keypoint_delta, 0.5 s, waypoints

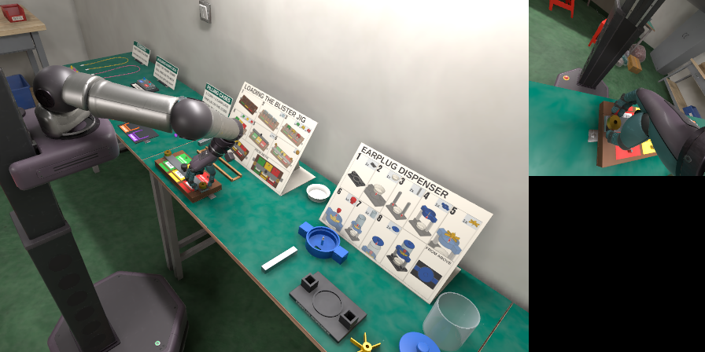R -183 829 992, 0 100 1, -96 1 -26, 35, tips 15 22 124, 24 71 125, 6 72 125, -10 40 66, -21 39 59. Base. Camera 1683, 3 62 79, 100 -5 0

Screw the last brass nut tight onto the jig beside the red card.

R501499503481501530516500464t500500500i500500500r500500500l500500500 B500500500
